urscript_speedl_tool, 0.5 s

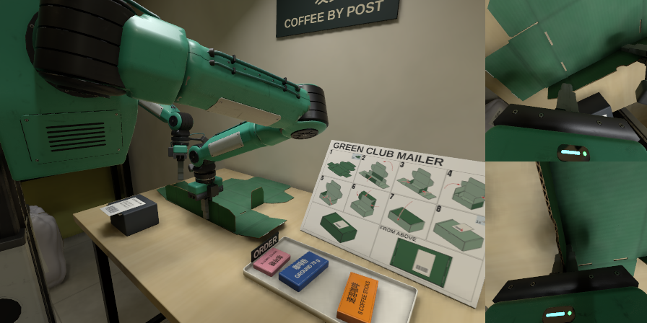R -123 413 813, 1 100 0, 68 -1 73, 3. L -240 331 964, -4 98 -18, 19 -17 -97, 0. Base. Camera 436, 0 27 96, 100 1 0

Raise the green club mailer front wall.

speedl(in_tool([0.000, 0.000, 0.000, 0.00, 0.00, 0.00]), a=5) # right
rq_move(255) # right
speedl(in_tool([-0.119, 0.000, 0.040, -0.02, -0.14, -1.11]), a=5) # left
rq_move(255) # left
set_base([0.000, 0.000, 0.000])
